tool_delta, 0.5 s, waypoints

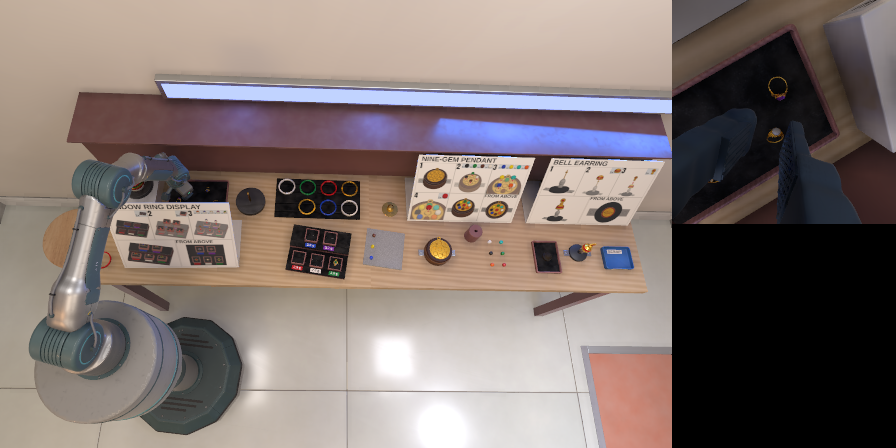R -532 1563 729, -20 96 18, -69 -26 68, 24. Base. Camera 1630, 4 93 36, 100 -4 0

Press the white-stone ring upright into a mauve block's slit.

R508504517502501491500 B500500500
